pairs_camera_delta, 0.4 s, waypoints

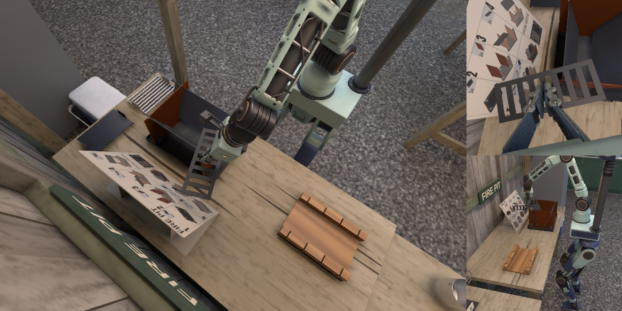R -82 6 715, -47 30 83, 23 -87 44, 3. Base. Camera 906, 6 -44 -90

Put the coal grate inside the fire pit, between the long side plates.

position x=-52 y=-26 z=+4 rotation rx=+1.1 ry=-8.7 rz=-17.4 grip=-3 | base forward=+0 left=+0 turn_left=+0.0
